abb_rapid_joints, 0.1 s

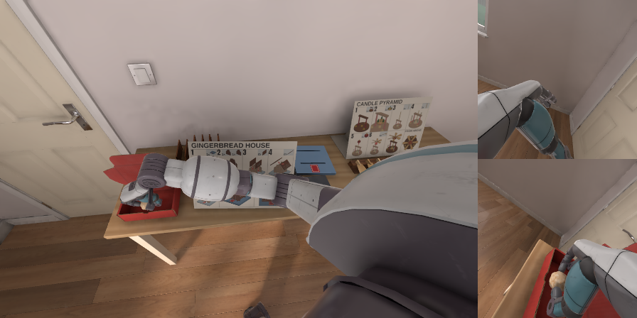R joints 46 23 -51 108 34 -72 1, 610 64 862, 8 -7 -99, 59 81 -1, 21, tips 24 29 133, 25 86 135, 9 55 81. L joints 6 16 22 141 -4 -79 90, 536 462 1076, 81 -11 -57, -14 -99 0, 119, tips 21 14 152, 30 -130 154, 6 -130 154. Torso joints 534. Base. Camera 135 -45 1508, 53 -38 -76, -58 -81 0
T_ROB_R: MoveAbsJ [46.3,23.2,-50.8,107.7,33.6,-71.6,1.4], vmax, fine, tool0;
T_ROB_R: g_MoveTo 20.7;
T_ROB_R: Set_thumb [24.3,29.2,133.4];
T_ROB_R: Set_index [25.2,85.9,135.0];
T_ROB_R: Set_middle [8.6,54.8,81.1];
T_ROB_L: MoveAbsJ [6.3,15.6,21.6,141.3,-4.3,-79.5,90.1], vmax, fine, tool0;
T_ROB_L: g_MoveTo 119.0;
T_ROB_L: Set_thumb [21.4,13.5,151.9];
T_ROB_L: Set_index [29.9,-129.6,153.6];
T_ROB_L: Set_middle [5.8,-130.2,154.5];
Set_torso [534.2];
Set_base [0.0,0.0,0.0];

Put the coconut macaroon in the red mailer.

T_ROB_R: MoveAbsJ [46.6,21.6,-51.3,104.9,32.3,-69.9,1.0], vmax, fine, tool0;
T_ROB_R: g_MoveTo 6.0;
T_ROB_R: Set_thumb [24.3,31.5,132.6];
T_ROB_R: Set_index [26.1,81.6,133.6];
T_ROB_R: Set_middle [8.6,54.8,81.6];
T_ROB_L: MoveAbsJ [6.2,15.6,21.7,141.4,-4.2,-79.3,90.1], vmax, fine, tool0;
T_ROB_L: Set_thumb [21.3,13.5,151.9];
T_ROB_L: Set_index [29.9,-129.5,153.6];
T_ROB_L: Set_middle [5.8,-130.0,154.5];
Set_base [0.1,0.0,0.0];
